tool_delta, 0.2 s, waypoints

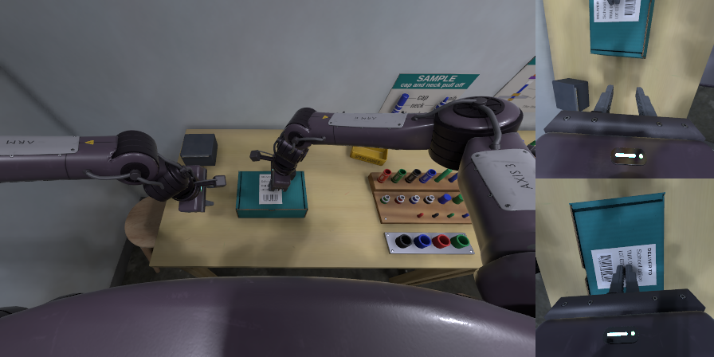R 14 642 367, -24 97 1, 1 -1 100, 4. L -168 565 296, 16 93 34, 1 34 -94, 40. Base. Head 0 58. Camera 1530, 0 85 53, 100 0 0

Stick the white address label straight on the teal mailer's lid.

R501499500501500500503 L465494493500500500500 B500500500
